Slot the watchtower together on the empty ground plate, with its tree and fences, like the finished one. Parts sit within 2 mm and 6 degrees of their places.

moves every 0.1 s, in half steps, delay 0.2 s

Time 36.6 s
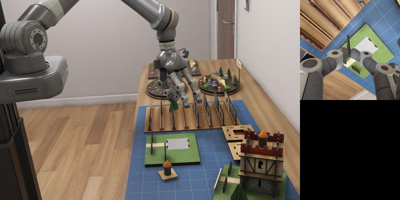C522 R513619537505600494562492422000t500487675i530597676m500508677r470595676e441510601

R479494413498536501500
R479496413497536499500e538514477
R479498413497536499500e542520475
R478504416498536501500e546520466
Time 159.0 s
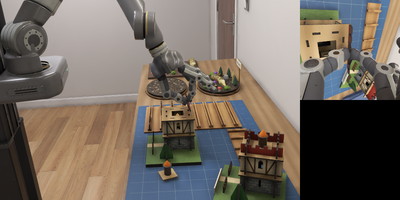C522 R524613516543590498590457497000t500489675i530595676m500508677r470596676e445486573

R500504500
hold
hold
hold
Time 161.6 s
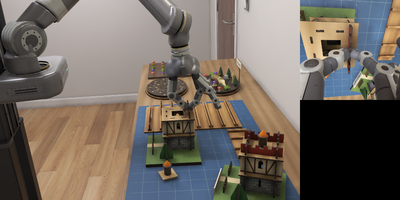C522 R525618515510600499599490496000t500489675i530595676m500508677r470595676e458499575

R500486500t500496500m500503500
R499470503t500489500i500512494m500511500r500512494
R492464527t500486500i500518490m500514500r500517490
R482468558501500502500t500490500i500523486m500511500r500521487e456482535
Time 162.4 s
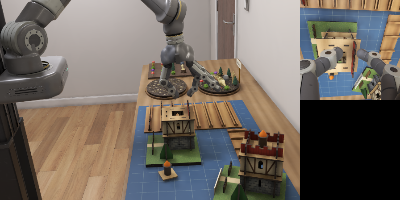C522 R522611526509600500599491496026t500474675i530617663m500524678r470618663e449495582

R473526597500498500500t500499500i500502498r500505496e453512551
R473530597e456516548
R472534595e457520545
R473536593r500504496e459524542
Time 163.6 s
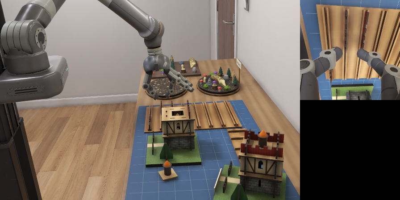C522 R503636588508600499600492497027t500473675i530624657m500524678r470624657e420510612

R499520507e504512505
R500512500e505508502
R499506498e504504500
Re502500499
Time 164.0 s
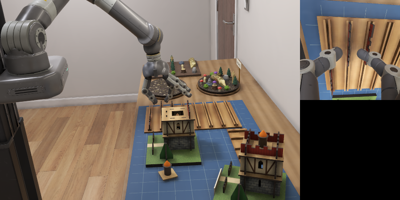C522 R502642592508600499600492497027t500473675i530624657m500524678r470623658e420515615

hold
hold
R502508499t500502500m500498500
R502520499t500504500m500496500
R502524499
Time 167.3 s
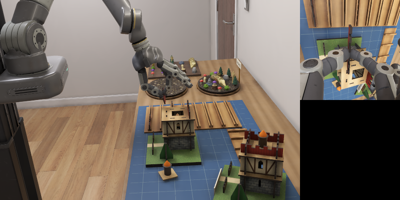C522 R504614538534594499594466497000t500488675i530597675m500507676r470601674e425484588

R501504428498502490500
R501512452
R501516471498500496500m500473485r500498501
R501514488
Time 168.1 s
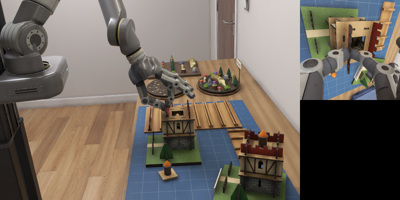C522 R505616515544590498590456497000t500488675i530595676m500507676r470595676e440484577

R494504501
R489508500501500502500
R489508500
R494506501
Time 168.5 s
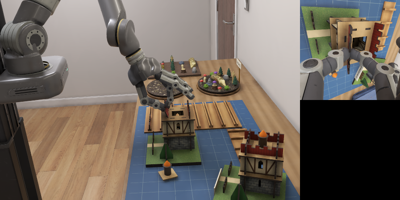C522 R504617515543590498590457497000t500488675i530595676m500507676r470595676e440484577

R498502501501500506500
R504500500499500513500
R511500500501500522500e511512506
R512500501502500530500e523524512
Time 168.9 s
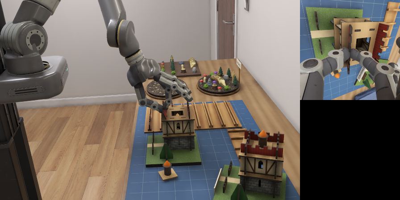C522 R503618515540592498592460496000t500488675i530595676m500507676r470595676e440484577

R513502501502500534500
R514504498502500534500
R510504498501502526500
R505506498498502516500
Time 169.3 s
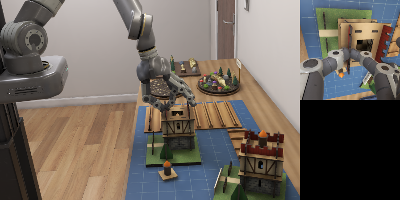C522 R505618515519598499598481496000t500489675i530595676m500507676r470595677e445489579

R502506499499500507500
R500504500
hold
hold
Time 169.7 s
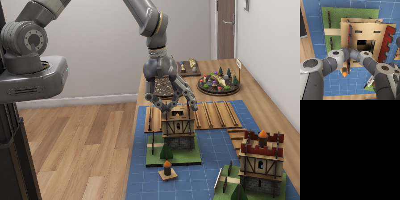C522 R506618515508600498600492495000t500489674i530595676m500507676r470595677e450494580

R500502500t500512495m500483492
R502500499500500500500t500502499m500497499
Rt500499500m500501500
R500498500t500497500m500502500
R500484500t500496500m500503500
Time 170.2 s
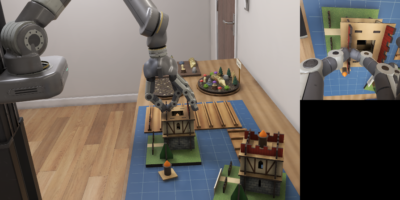C522 R506618515508600498600492495000t500488675i530595676m500508677r470595677e449494580

R498466505t500493500i500505497m500507500r500505497
R491458528t500487500i500516491m500514500r500517491
R480464555t500490501i500520488m500512501r500519489e445482533
R473488577i500520488r500519488e440492546
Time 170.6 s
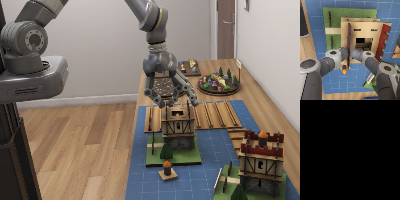C522 R506613516508600498600492495007t500483675i530597675m500513677r470597675e447492580

R467512589500498500500t500497501i500513491m500504501r500513490e440502548
R467530589i500510493r500511491e447512549
R469542588i500506495e456520548
R471552583503498501500t500499500i500505496e467524543
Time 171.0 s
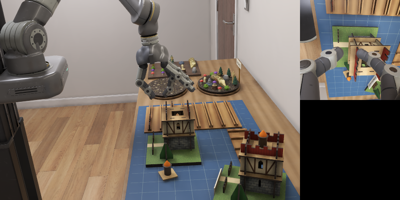C522 R500612533509600498600491496025t500475676i530619662m500524678r470619662e434489589

R473558577r500502498
R475568568
R477574558r500501499
R484572544e505542531
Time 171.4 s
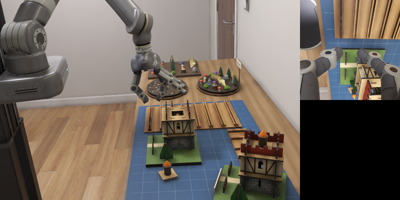C522 R493624552508600499600492497027t500474676i530625657m500524678r470624658e425495599

R491564528502498499500e511542526
R495550513
R497534503
R498520501
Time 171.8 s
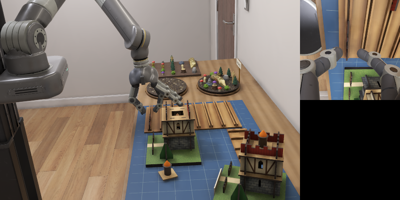C522 R490640560508600499600492498027t500474676i530625657m500524678r470624657e426505607

R500510500
R500504500
hold
hold
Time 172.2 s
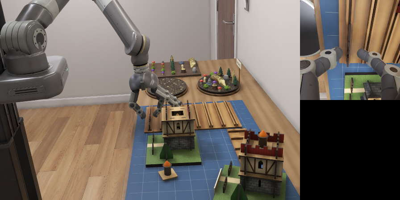C522 R490644560508600500600492498027t500474676i530625657m500524678r470624657e428508608

R500508500t500504500m500496500
R498520501t500505500m500495500
R498524501t500505500m500495500
R500520500t500505500m500495500
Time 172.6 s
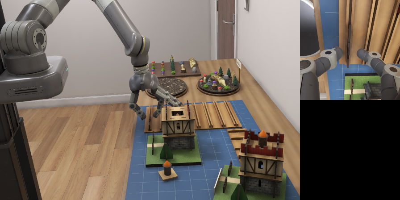C522 R490645560508600500600492498024t500475676i530625657m500523678r470624657e429509608

R500514500t500505500m500495500
R500508500t500505500m500495500
Rt500505500m500495500
Rt500505500m500495500
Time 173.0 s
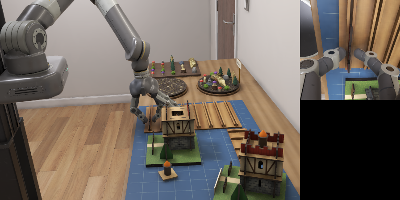C522 R489649561508600500600492498013t500481676i530625657m500517678r470624657e431512609

Rt500505500m500494500
Rt500505500m500494500
Rt500505500m500495500
Rt500501500m500498499
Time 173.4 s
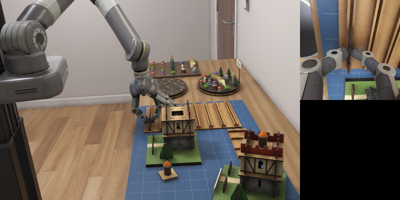C522 R489649561508600500600492498001t500486676i530625657m500511678r470624657e431512609

Rt500508496i500498502m500486493r500497503
R500498500t500515492i500494505m500475486r500494505
R500484500500502500500t500521489i500491508m500468481r500493506
R500466500499508498500t500519490i500491507r500492506
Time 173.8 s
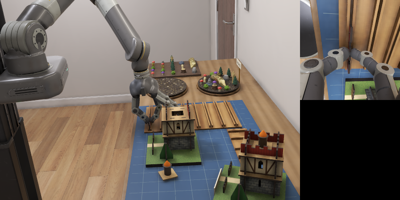C522 R489649561508600500600492498000t500488676i530624658m500509678r470623658e431512609

R500452500499516498500t500519490i500492506r500492506
R499444498499524498500i500492506r500492506e460474502
R500440500501530497500i500492505r500492505
R500438500498534496500i500492505r500492505
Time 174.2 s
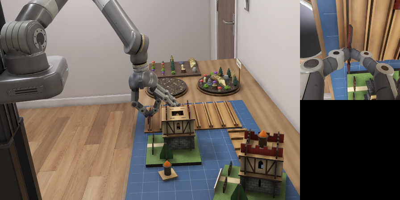C522 R490641561509600499599490489000t500489675i530614666m500508677r470614665e427507608

R502436495498534496500r500492505
R506438489498534496500i500494503r500492505e460490504
R511442475497534499500i500494503r500492505e476498506
R516448467497532499500e493502503
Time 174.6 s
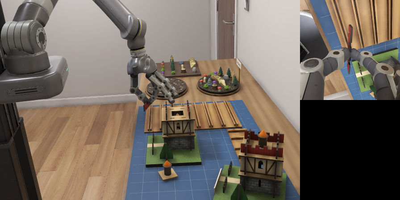C522 R490629560512599496594488467000t500489675i530606671m500508677r470606670e416502608

R521456458497532497500i500494503r500496502
R523462453497534497500
R526466449497534497500
R527470447497534497500i500497501r500498500
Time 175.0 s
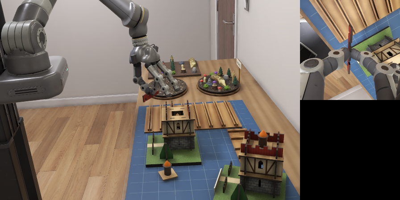C522 R494616552512599491580485442000t500489675i530599675m500508677r470598675e413502609

R527474447497534497500
R526478445497532499500
R528482444497532499500
R527486442497534497500e549530498
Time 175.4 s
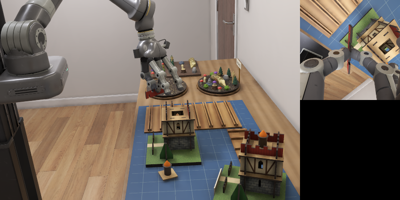C522 R499609540511598486561482423000t500489675i530595676m500508677r470595676e420505609

R527486442495534498500e551534497
R528488444495532498500e554532489
R529492441497532497500e556530484
R528496440497534497500
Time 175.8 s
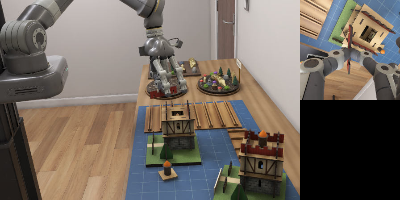C522 R505606527507598481539479410000t500489675i530595676m500508677r470595676e431510607

R529498441496534500500
R530502443496532500500
R526508449496528500500
R519512459497524499500
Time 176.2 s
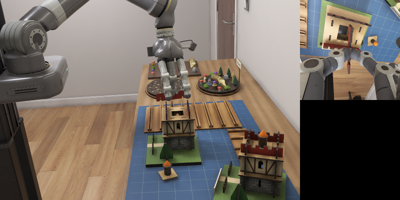C522 R512605514502597477515477404000t500489675i530595676m500508677r470595676e445517603

R511516475497518499500
R506516489497510499500
R502512495499504498500
R501508497
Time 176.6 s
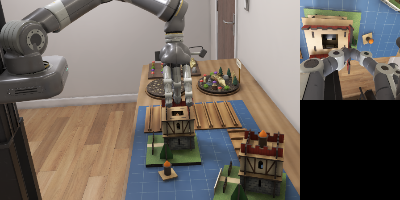C522 R516608506498597475499475403000t500489675i530595676m500508677r470595676e454523599

hold
hold
hold
R498500501
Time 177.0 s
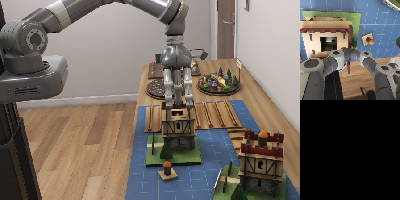C522 R516610506498597475497475403000t500489675i530595676m500508677r470595676e455525598

hold
R498506501500502500500
R498512501499502498500
R497514499
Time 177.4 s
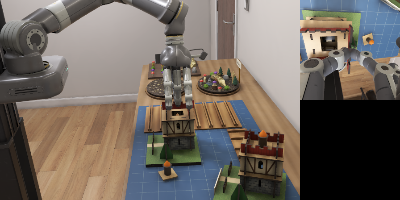C522 R516610506499597475497475403000t500489675i530595676m500508677r470595676e455525598

R498512501
R500512500499500503500e503516503
R500514500500500504500
R500514500502500504500
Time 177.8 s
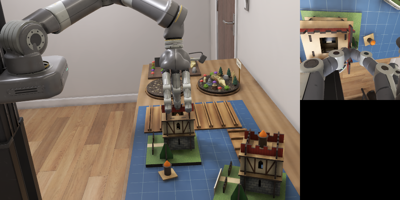C522 R515612506499597474496474403000t500489675i530595676m500508677r470595676e455526599

R502516499504500500500
R501516497511500500500
R500514496517500499500
R500516496519500498500
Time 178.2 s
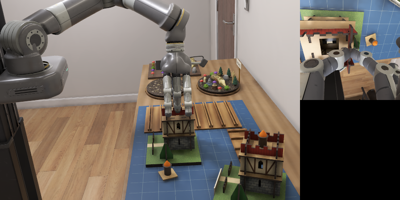C522 R515616506497597476497476403000t500490675i530595676m500508677r470595676e457528598

R503516497515500500500
R502512499509500500500
R499508498
hold
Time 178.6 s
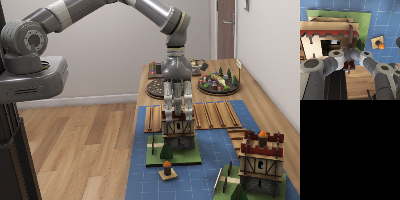C522 R515618506497599488497488401000t500490675i530595676m500508677r470595676e461523592

hold
R500504500t500510496m500484493
R500500500t500499500m500499500
R502500499t500498500m500501500
R502498499t500497500m500502500
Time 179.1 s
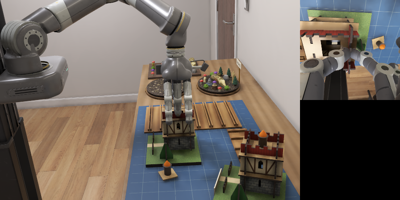C522 R515618506497599488497488401000t500489675i530595676m500508677r470595676e462523591

R500484500500498500500t500497499m500503499
R500470504500496500500t500492500i500509496m500509500r500508496
R499462522500486500500t500487501i500519490m500515500r500518490
R499464542500476500500i500520488m500512501r500520488e464472522
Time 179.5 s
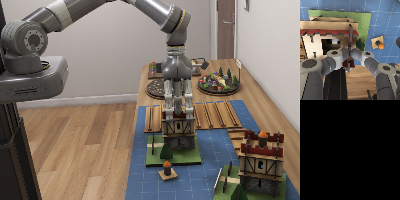C522 R515616506497599488498488401002t500486675i530595676m500511677r470595676e461521590

R499474562502470499500i500516489r500519488e455474531
R499486572502466499500i500512491r500513490
R501494576500466500500i500510492r500509493
R499502577501466502500
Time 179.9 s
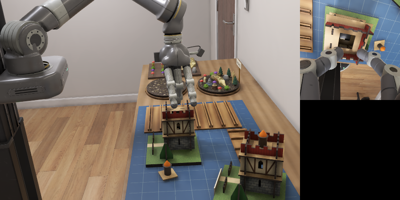C522 R515609516500599489517489402026t500474676i530616664m500524678r470618662e453515595

R499506577501466502500
R499508577502466499500i500503497r500505496e457492526
R498510575502466499500
R498512575500466500500r500502498
